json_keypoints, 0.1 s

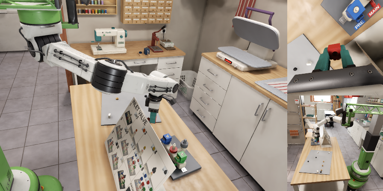R 786 -125 129, 0 0 -100, -45 -89 0, 31. Base. Camera 466 -865 769, 28 80 -53, 95 -29 7
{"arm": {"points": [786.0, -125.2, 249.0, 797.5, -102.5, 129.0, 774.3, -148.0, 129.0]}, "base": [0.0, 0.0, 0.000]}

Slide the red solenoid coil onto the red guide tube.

{"arm": {"points": [806.6, -176.2, 253.2, 809.1, -166.5, 133.2, 803.9, -185.8, 133.2]}, "base": [0.0, -0.1, 0.000]}
